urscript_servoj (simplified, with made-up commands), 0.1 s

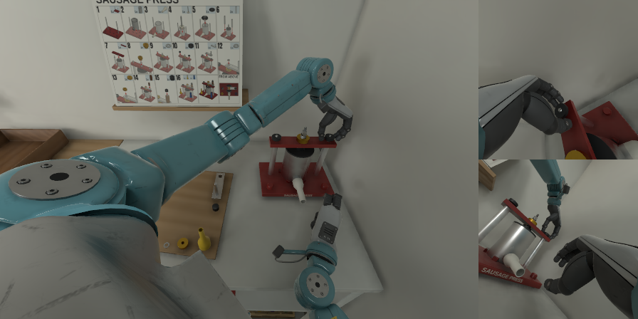R joints 26 -1 -66 84 -74 -47 97, 497 129 84, 77 34 -54, 55 6 83, 40, tips 15 19 124, 21 74 125, 4 74 125. L joints 72 23 -32 59 54 -79 -19, 662 235 195, -1 1 -100, -84 55 1, 37, tips 15 -21 124, 24 -73 125, 6 -73 125. Torso joints 350. Base. Head 47 42. Camera 110 61 552, 50 54 -67, 74 -68 0
right: servoj([0.4535, -0.0192, -1.1502, 1.4627, -1.2932, -0.8287, 1.6993])
right: rq_move(149)
right: set_thumb([0.015, 0.019, 0.124])
right: set_index([0.021, 0.074, 0.125])
right: set_middle([0.004, 0.074, 0.125])
left: servoj([1.2530, 0.4006, -0.5521, 1.0228, 0.9403, -1.3861, -0.3239])
left: rq_move(156)
left: set_thumb([0.015, -0.021, 0.124])
left: set_index([0.024, -0.073, 0.125])
left: set_middle([0.006, -0.073, 0.125])
set_torso([0.350])
set_base([0.000, 0.000, 0.0000])
set_head([0.8268, 0.7392])

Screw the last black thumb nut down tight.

right: rq_move(148)
left: servoj([1.1964, 0.4008, -0.5952, 1.2128, 0.6516, -1.4282, 0.2380])
left: rq_move(155)
left: set_thumb([0.015, -0.020, 0.124])
left: set_index([0.023, -0.073, 0.125])
set_base([0.000, 0.000, -0.0002])
